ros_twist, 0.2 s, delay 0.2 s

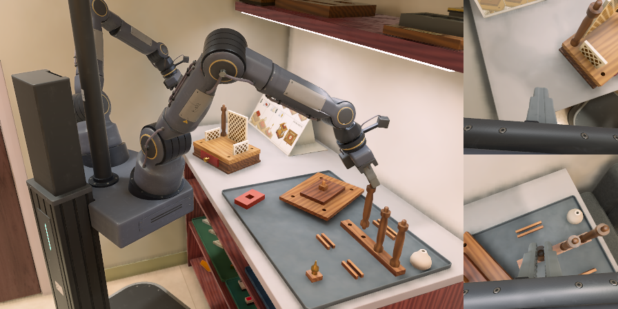R 378 -662 196, 39 -37 -84, -69 -73 0, 10. L 528 244 187, 36 -36 -86, -76 -65 -4, 0. Base. Camera -566 -1025 707, 67 61 -42, 68 -73 1

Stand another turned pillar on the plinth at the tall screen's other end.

right_twist: {linear: {x: 0.163, y: 0.149, z: 0.029}, angular: {x: -0.02, y: -0.03, z: 0.38}}
right_gripper: {position: 0.000}
left_twist: {linear: {x: 0.000, y: 0.000, z: 0.000}, angular: {x: 0.00, y: 0.00, z: 0.00}}
left_gripper: {position: 0.000}
cmd_vel: {linear: {x: 0.000, y: 0.000}, angular: {z: 0.00}}
